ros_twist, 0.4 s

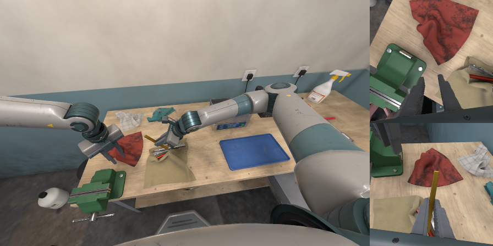R 506 80 1024, 19 63 -75, 96 -29 0, 12. L 425 250 1061, 0 0 -100, 65 -76 -1, 32. Base. Head -8 48. Camera 134 -10 1578, 66 -9 -75, -14 -99 0

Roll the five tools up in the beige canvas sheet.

right_twist: {linear: {x: -0.021, y: -0.121, z: 0.020}, angular: {x: -0.38, y: 0.11, z: 0.14}}
right_gripper: {position: 0.008}
left_twist: {linear: {x: 0.000, y: 0.000, z: 0.000}, angular: {x: 0.00, y: 0.00, z: 0.00}}
left_gripper: {position: 0.032}
cmd_vel: {linear: {x: 0.000, y: 0.000}, angular: {z: 0.000}}
head: {pan: 0.00, tilt: 0.00}
